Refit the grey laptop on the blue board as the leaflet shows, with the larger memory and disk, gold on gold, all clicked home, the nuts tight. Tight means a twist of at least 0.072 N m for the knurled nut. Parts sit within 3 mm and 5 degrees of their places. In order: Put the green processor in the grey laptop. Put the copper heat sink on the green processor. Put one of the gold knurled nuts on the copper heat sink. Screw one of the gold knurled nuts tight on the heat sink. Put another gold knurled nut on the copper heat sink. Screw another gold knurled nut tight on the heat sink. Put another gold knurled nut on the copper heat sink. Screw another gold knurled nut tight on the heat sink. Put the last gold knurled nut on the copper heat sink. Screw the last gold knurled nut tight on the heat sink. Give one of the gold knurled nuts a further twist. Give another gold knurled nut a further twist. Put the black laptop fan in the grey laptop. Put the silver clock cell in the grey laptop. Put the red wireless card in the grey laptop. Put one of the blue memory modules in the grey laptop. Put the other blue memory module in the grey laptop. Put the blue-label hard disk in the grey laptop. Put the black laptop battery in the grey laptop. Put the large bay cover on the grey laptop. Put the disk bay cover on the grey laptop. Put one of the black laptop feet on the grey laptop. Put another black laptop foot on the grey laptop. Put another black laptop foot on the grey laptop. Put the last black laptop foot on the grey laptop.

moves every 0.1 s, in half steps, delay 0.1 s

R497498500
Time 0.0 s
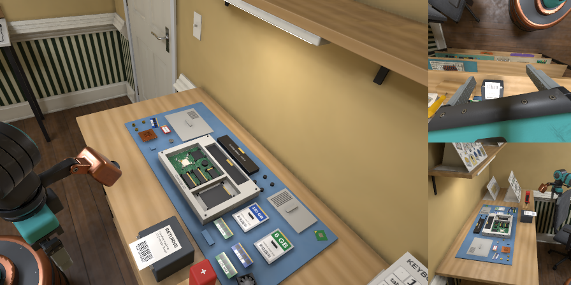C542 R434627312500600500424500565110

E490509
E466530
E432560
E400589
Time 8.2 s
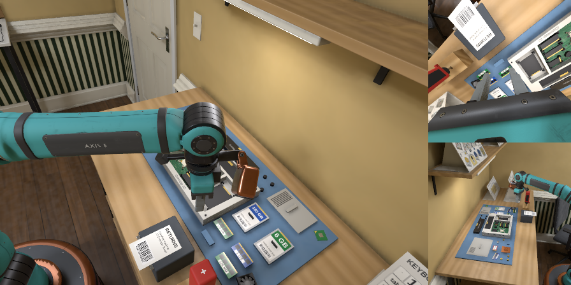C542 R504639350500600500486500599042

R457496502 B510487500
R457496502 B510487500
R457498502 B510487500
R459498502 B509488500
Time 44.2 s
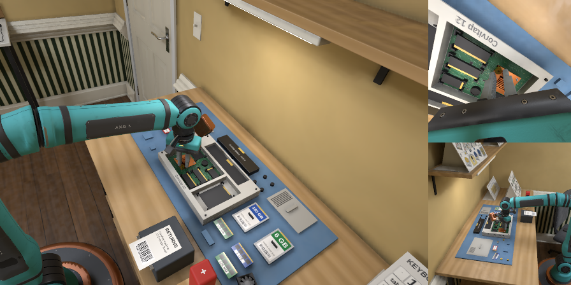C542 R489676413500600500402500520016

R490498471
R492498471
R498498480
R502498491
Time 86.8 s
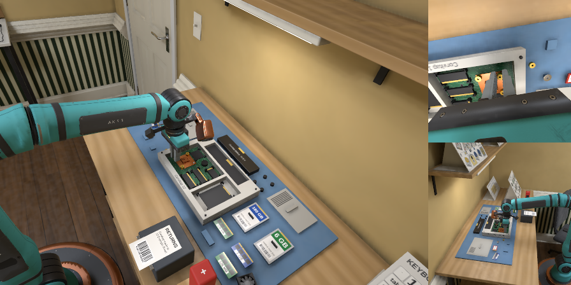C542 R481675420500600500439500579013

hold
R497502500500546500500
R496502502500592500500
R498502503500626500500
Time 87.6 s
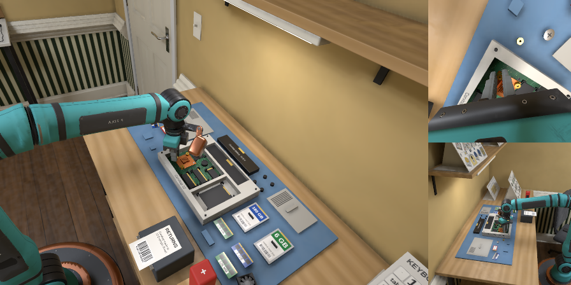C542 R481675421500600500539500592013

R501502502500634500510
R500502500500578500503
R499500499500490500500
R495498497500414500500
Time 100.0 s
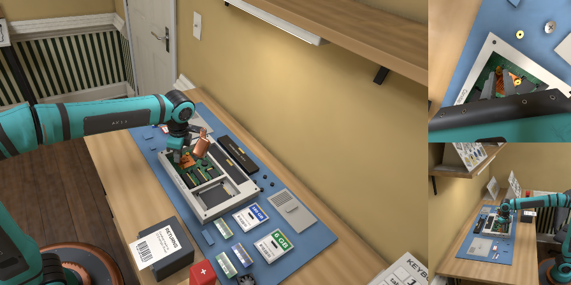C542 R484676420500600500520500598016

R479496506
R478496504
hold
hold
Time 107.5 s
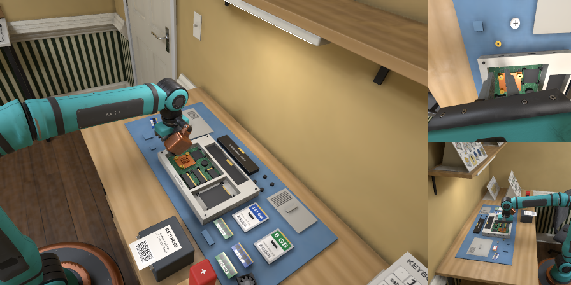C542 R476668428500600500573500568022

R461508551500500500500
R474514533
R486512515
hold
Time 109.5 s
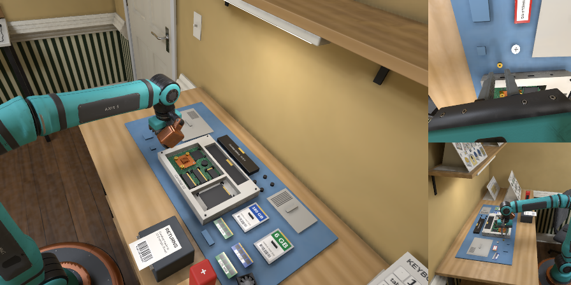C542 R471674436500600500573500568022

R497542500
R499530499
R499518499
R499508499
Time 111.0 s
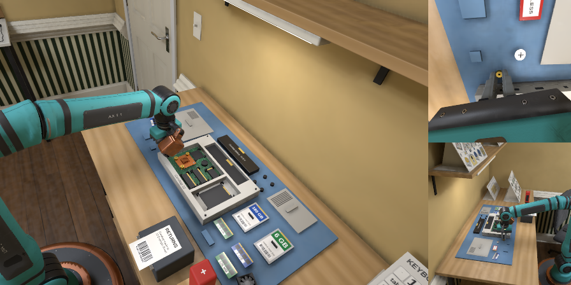C542 R471682436500600500573500568012

R499496499500500500497
R500498500500500500497
R500498500500500500497
R499498499500500500497
R499498499500500500497
R499498499501500499497
R499498499501500499497
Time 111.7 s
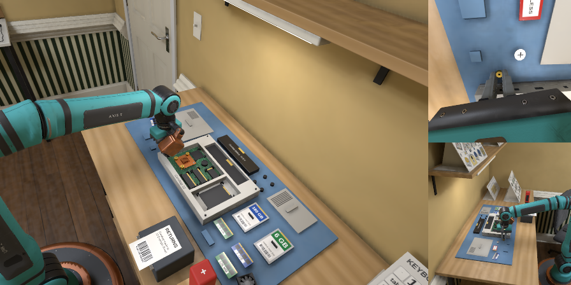C542 R471682437500600500573500568012

R499498499500500500497
R499498499500500500497
R499498499500500500497
R499496499500500500505
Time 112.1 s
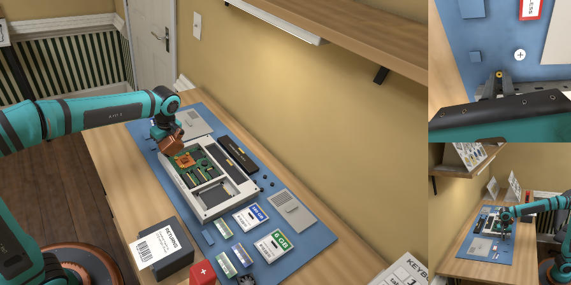C542 R471683437500600500573500568012

R499488499
R499472499
R499450499
R499430499
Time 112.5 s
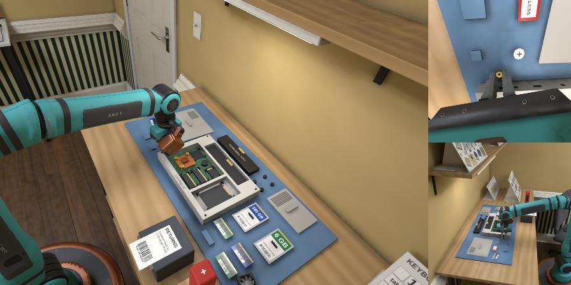C542 R471678437500600500573500568012

R508428491500484500500
R528440479500454500500
R546462467500426500500
R558482460500410500500
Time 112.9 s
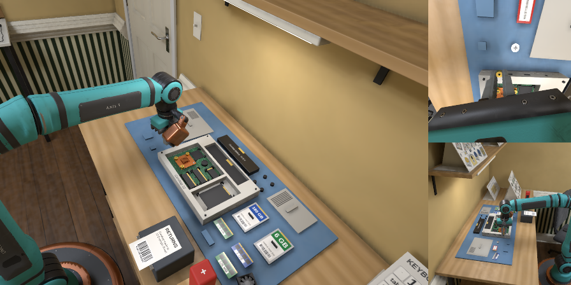C542 R475668434500600500556500583012

R561494457500406500500
R561498456499404498500
R562498457499402498500
R563498457500402498500
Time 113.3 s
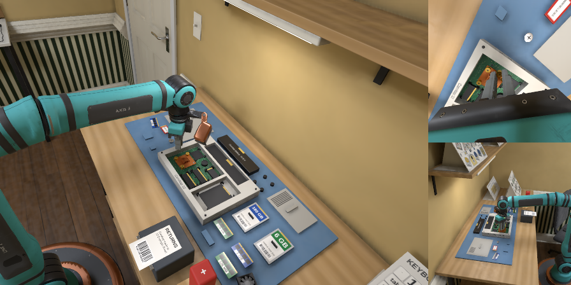C542 R486667426500600500499500600012

R561500459500406500500
R556502459500412500500
R545510466501428498500
R529522476501450498500
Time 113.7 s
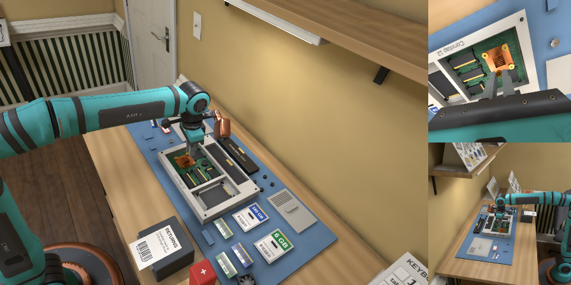C542 R497668419499600500447500585012

R515524488501472498500
hold
R500504497500496500500
R498498499
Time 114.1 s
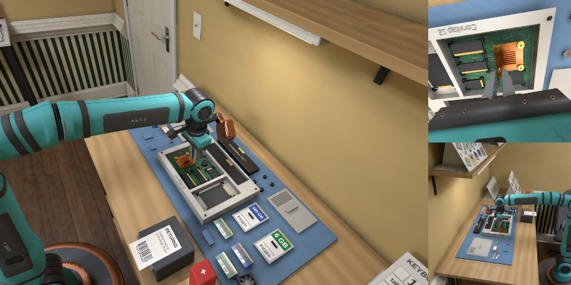C542 R499672418500600500437500578012

hold
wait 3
R496498499
hold
hold
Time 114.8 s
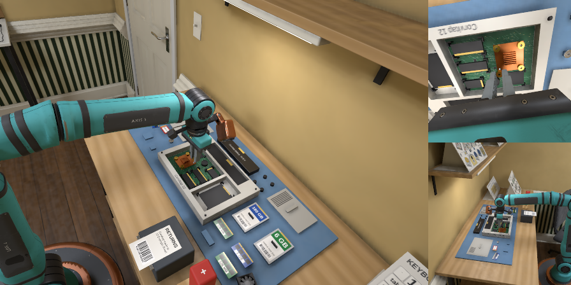C542 R499672418500600500437500578012

hold
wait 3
R497504500
R497512500500502500500
R497516500
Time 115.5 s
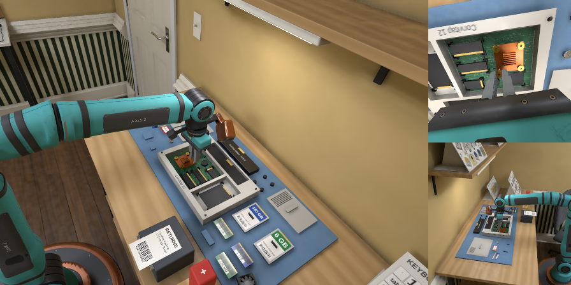C542 R499673418500600500437500578012

R498514499
R498510499
R498506499
R497504500
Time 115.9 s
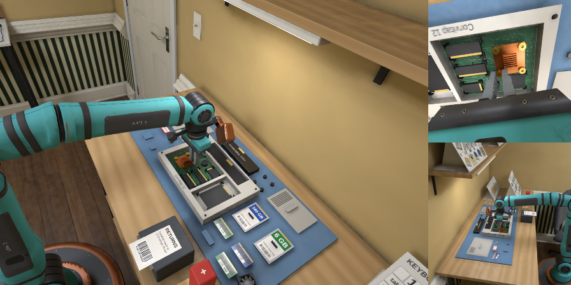C542 R499675418500600500438500578012

hold
hold
R498500499500546500500
R500500497501592498500
R500500497501626498500
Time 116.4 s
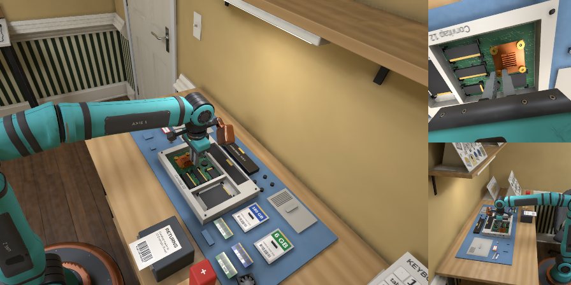C542 R499675418500600500458500591012

R498500495500634500500
R497500495500636500500
R496500496500636500500
R497500496498634500500
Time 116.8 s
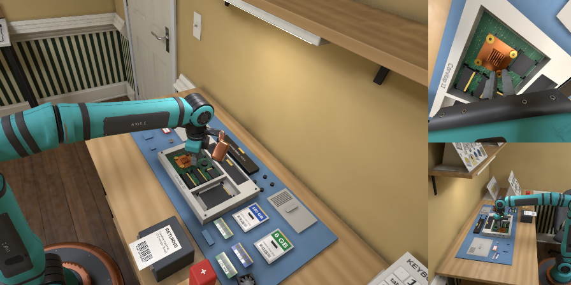C542 R499675417501600501539499592012

R496500495499632503510
R496500498498578501504
R497500500500490500500
R499498502500414500500
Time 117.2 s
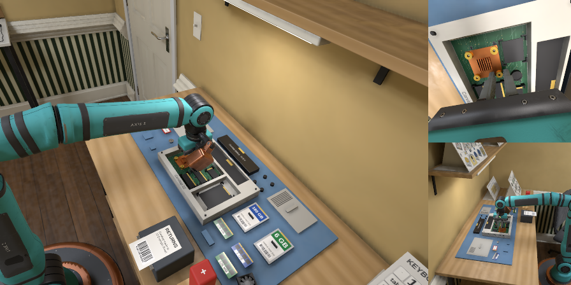C542 R499676417500600500579500562016

R499498502500378500500
R501498501500384500500
R507496496500424500500
R511496494
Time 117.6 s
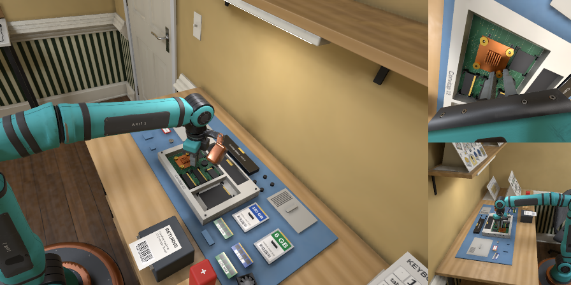C542 R499676417500600500524500597016

R510496498
R501496506
R487496509
R477498507
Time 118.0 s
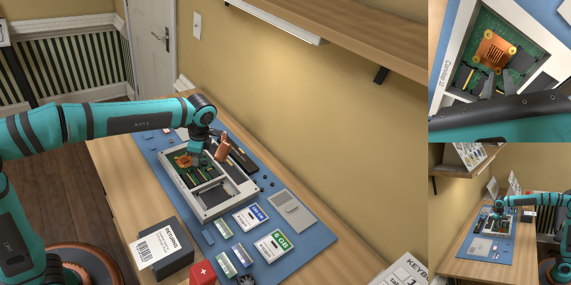C542 R500676418500600500520500598017

R469498506
R470498504
R477498499
R491498494
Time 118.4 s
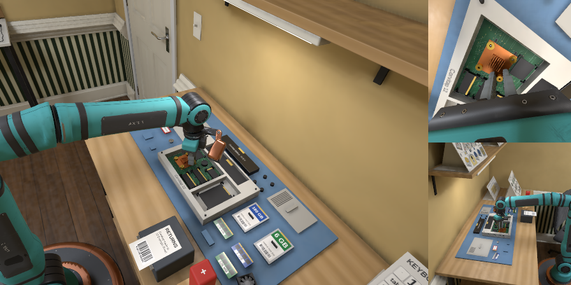C542 R496676418500600500520500598016

R509496492
R521496492
R527498492
R525498493
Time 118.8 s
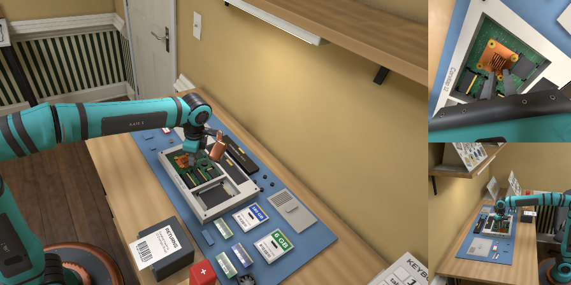C542 R498675417500600500520500598016

R516498499
R505498505
R489496508
R477496507
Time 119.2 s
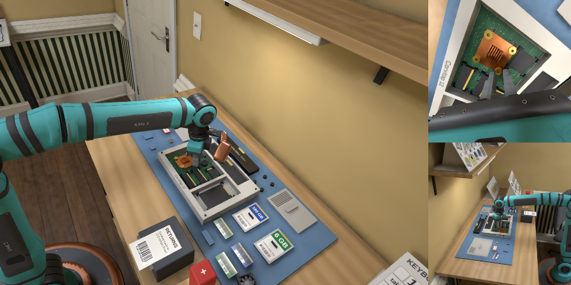C542 R500676417500600500520500598017

R469496506
R468498504
R477498499
R492498493
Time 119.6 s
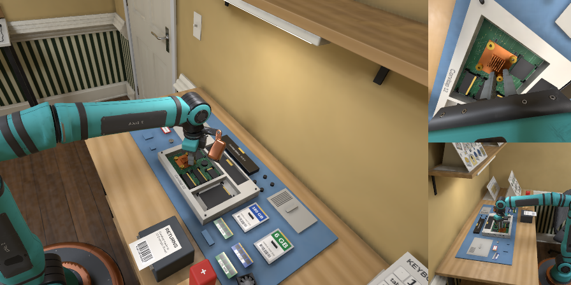C542 R495676418500600500520500598016

R509498492
R521498492
R527498492
R527498492
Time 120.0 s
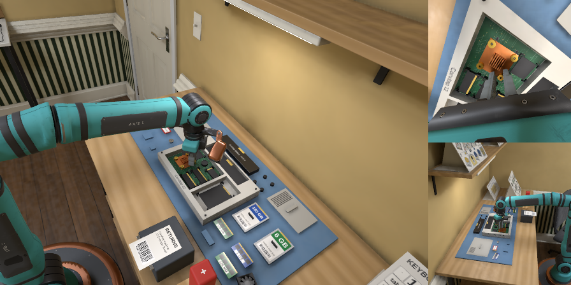C542 R498676417500600500520500598016

R516498499
R505498505
R487496509
R477496507
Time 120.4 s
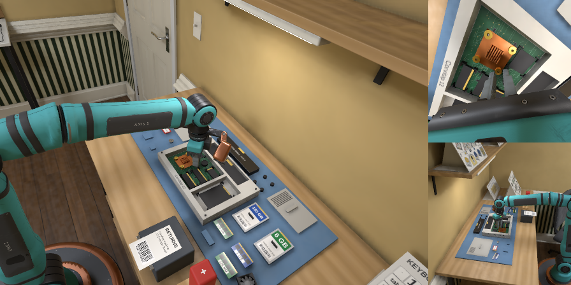C542 R500676417500600500520500598017

R469496506
R471498506
R478498504
hold
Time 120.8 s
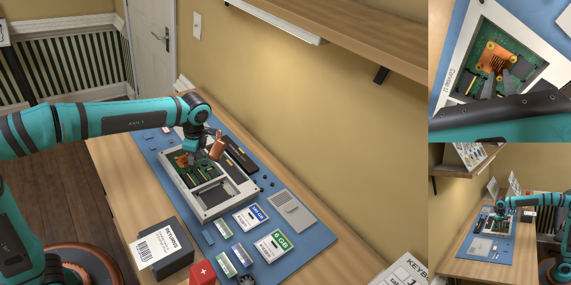C542 R496676418500600500520500598016

hold
hold
R497498496
R498498492
R506498491
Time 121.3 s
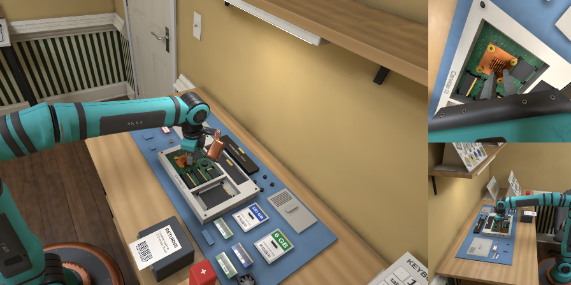C542 R495676418500600500520500598016

R518496490
R525498493
R527498492
R520498498
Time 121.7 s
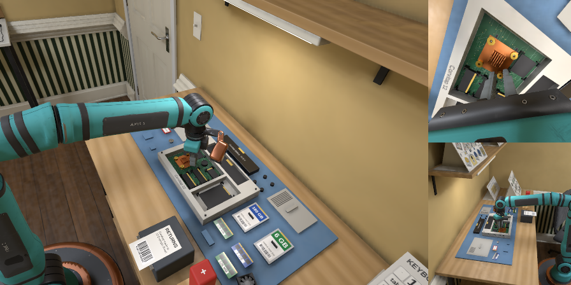C542 R499676417500600500520500598016

R509496504
R491496508
R477496507
R469498506
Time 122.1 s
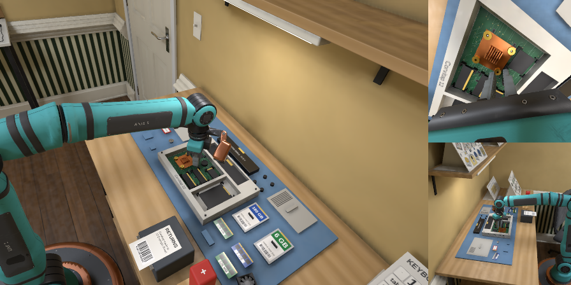C542 R499676418500600500520500598016

R469498506
R476498501
R489498494
R504498491
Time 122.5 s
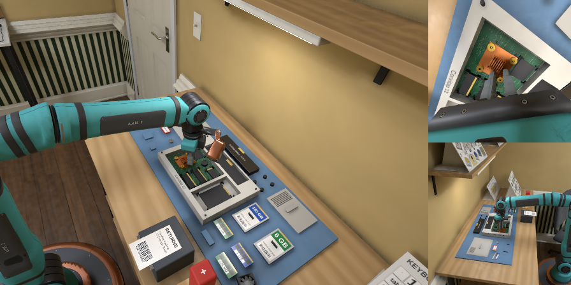C542 R495676418500600500520500598016

R518498490
R527498492
R527498492
R520498498
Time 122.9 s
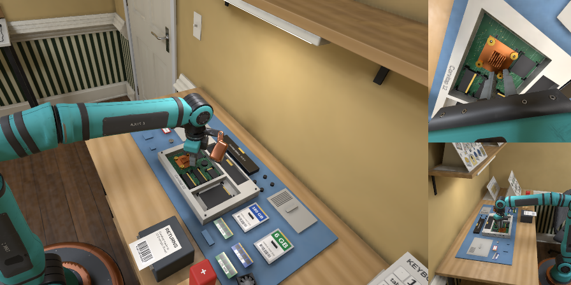C542 R499676417500600500520500598016

R507496505
R491496508
R479496506
R471498506
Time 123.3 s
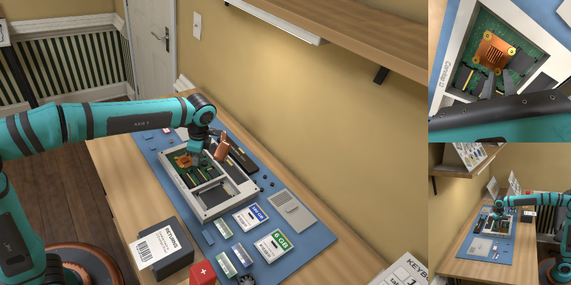C542 R499676418500600500520500598017

R469498506
R476498501
R487498495
R504498491
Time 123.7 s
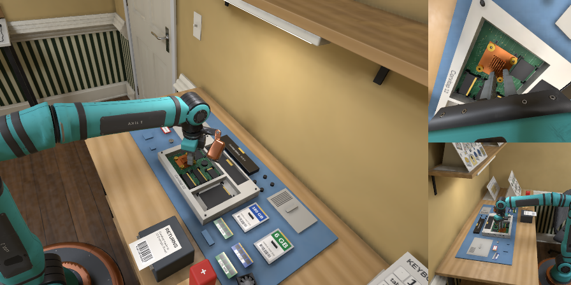C542 R495676418500600500520500598016

R516498490
R527498492
R527498492
R520498498
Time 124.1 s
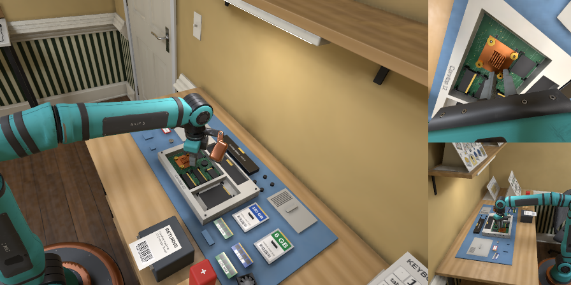C542 R499676417500600500520500598016

R507496505
R491496508
R479496506
R471498506
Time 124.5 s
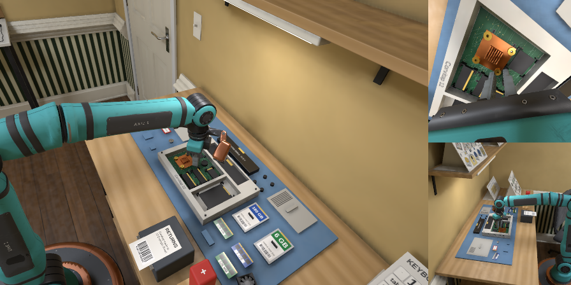C542 R499676418500600500520500598016

R469498506
R476498501
R487498495
R504498491
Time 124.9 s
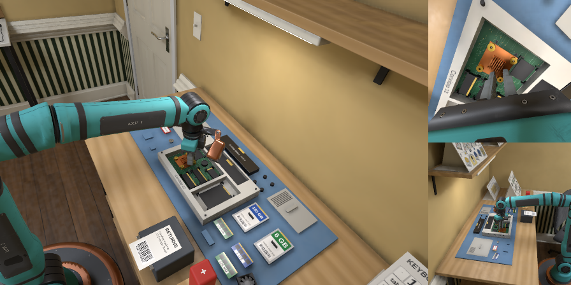C542 R495676418500600500520500598016

R518498490
R527498492
R527498492
R520496498
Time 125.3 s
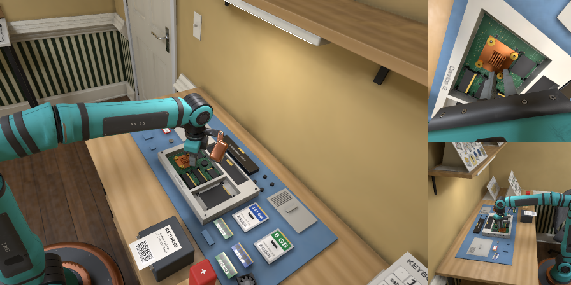C542 R499676417500600500520500598016

R509496504
R491496508
R479498506
R469498506
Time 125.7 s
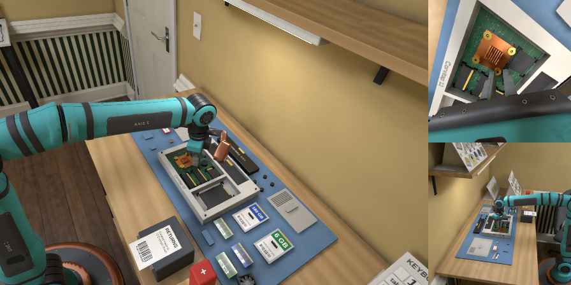C542 R499676418500600500520500598017

R469498506
R476498505
hold
hold
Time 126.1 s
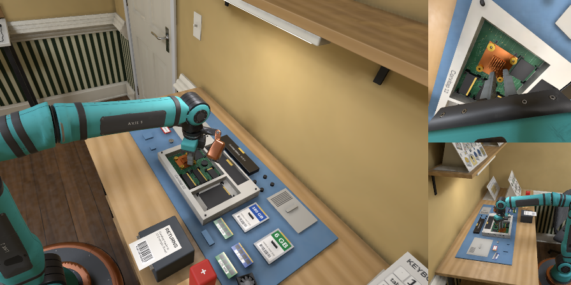C542 R495676418500600500520500598016

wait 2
R497498496
R498496492
R506496491
R518496490
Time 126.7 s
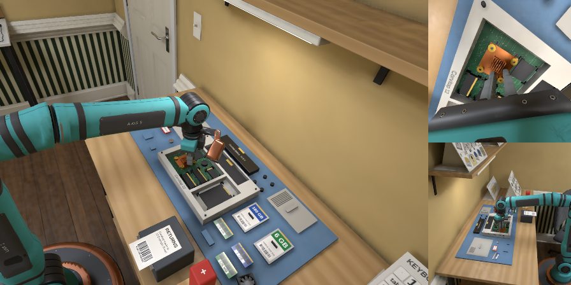C542 R496675418500600500520500598016

R527498492
R527498492
R518498498
R507498505
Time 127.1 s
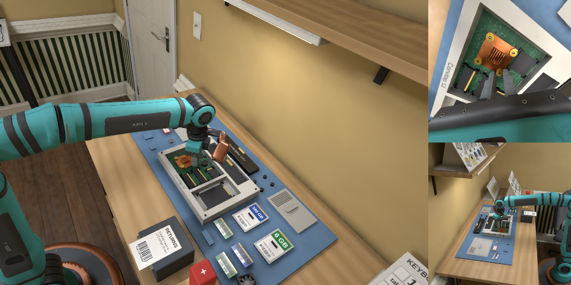C542 R500676417500600500520500598016

R491498508
R479498506
R471496506
R469496506
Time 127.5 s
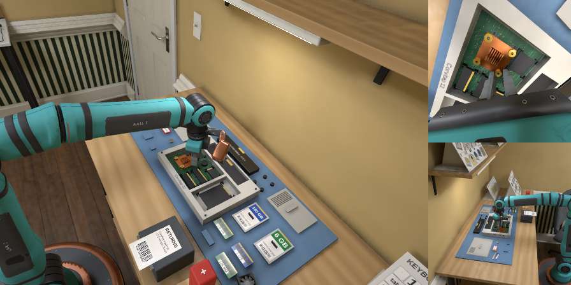C542 R498676418500600500520500598016

R476498501
R487498495
R504498491
R516498490500498500500
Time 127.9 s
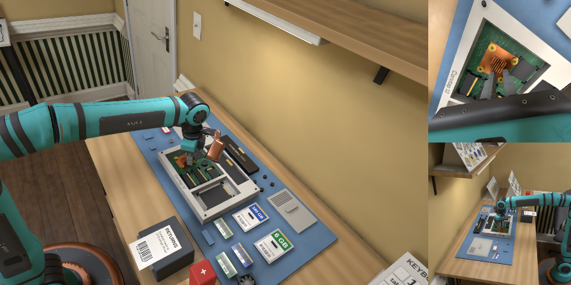C542 R496676418500600500520500598017

R525498493
R527498492
R522498498
R509498504
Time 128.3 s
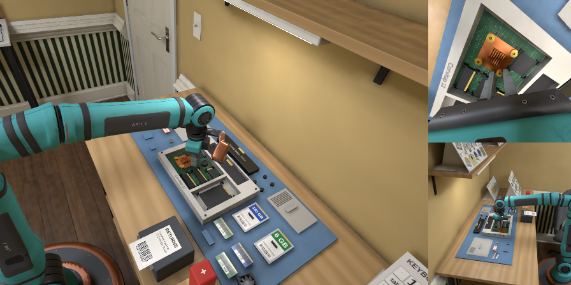C542 R500676417500600500519500598016

R491496508
R477496507
R471496506
R469498506
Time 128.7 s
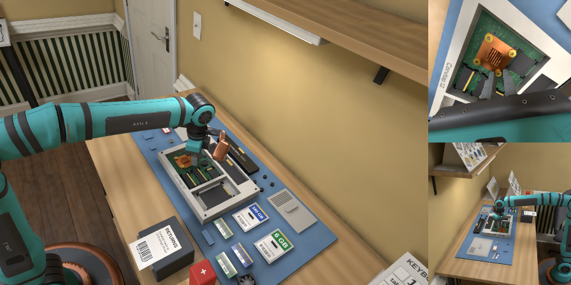C542 R498675418500600500520500598016

R476498501
R487498495
R504498491
R518498490
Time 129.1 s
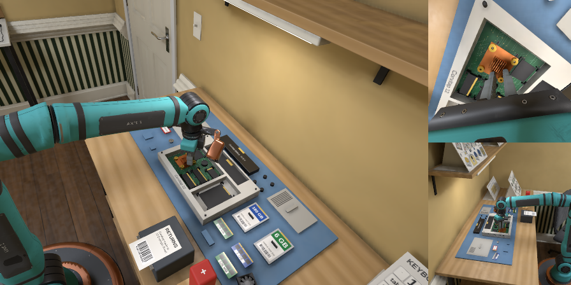C542 R496676418500600500520500598017

R527498493
R529498492
R519498494
hold
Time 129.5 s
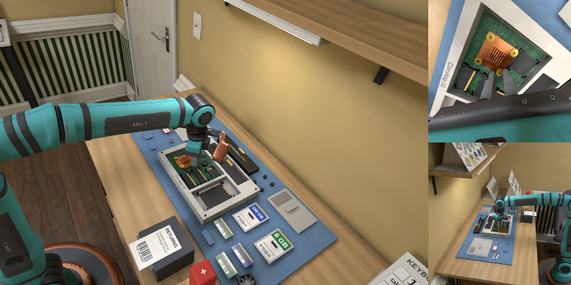C542 R500676417500600500519500598016

hold
hold
R498496502
R497496507
R489498508
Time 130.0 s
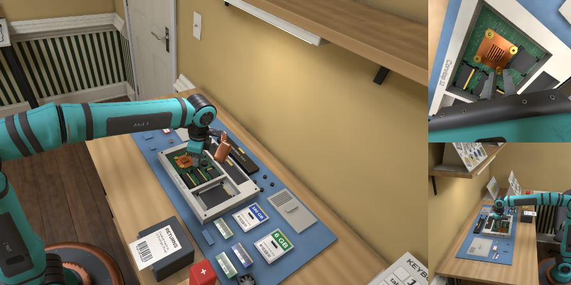C542 R501675417500600500520500598016

R479498508
R471498506
R469496506
R476498501
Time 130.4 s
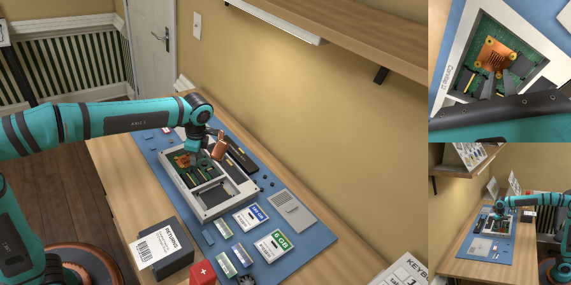C542 R497676418500600500520500598016

R489498494
R504498491
R518498490
R525498493
